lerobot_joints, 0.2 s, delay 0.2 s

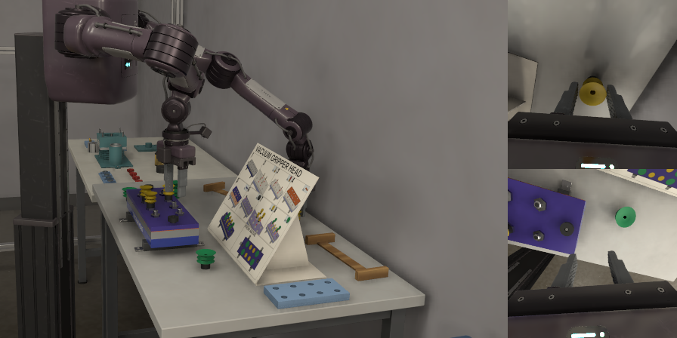R joints 87 36 -113 131 -73 -18 137, 286 -118 193, 0 0 -100, 71 -70 0, 47. L joints 70 14 -120 31 -54 17 -112, 596 251 34, 0 0 -100, 76 65 0, 43. Torso joints 930. Base. Camera 604 -1702 640, -7 97 -23, 100 8 4
{"right_j1.pos": 87.5, "right_j2.pos": 36.5, "right_j3.pos": -112.8, "right_j4.pos": 131.3, "right_j5.pos": -72.6, "right_j6.pos": -17.6, "right_j7.pos": 137.3, "right_grip.pos": 43, "left_j1.pos": 70.1, "left_j2.pos": 13.8, "left_j3.pos": -119.8, "left_j4.pos": 30.8, "left_j5.pos": -54.1, "left_j6.pos": 17.0, "left_j7.pos": -111.9, "left_grip.pos": 39, "t1.pos": 930.2, "forward.pos": 0.0, "left.pos": 0.0, "turn_left.pos": 0.0}

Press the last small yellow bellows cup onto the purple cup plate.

{"right_j1.pos": 87.5, "right_j2.pos": 36.5, "right_j3.pos": -112.8, "right_j4.pos": 131.3, "right_j5.pos": -72.6, "right_j6.pos": -17.6, "right_j7.pos": 137.4, "right_grip.pos": 43, "left_j1.pos": 70.3, "left_j2.pos": 14.5, "left_j3.pos": -119.5, "left_j4.pos": 31.8, "left_j5.pos": -54.1, "left_j6.pos": 16.5, "left_j7.pos": -111.8, "left_grip.pos": 23, "t1.pos": 930.2, "forward.pos": 0.0, "left.pos": -0.1, "turn_left.pos": 0.0}
